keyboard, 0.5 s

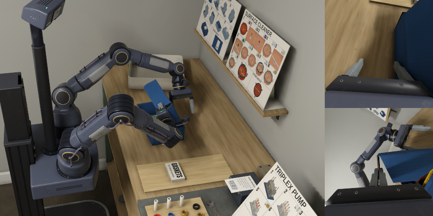R 30 1044 1622, -21 -6 98, 39 91 14, 2. L 150 1196 1805, 18 82 -54, -95 0 -33, 90. Base. Camera 2102, 2 54 84, 100 -4 0

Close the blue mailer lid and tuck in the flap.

R> a2 r5 s1 k3 j7 z14
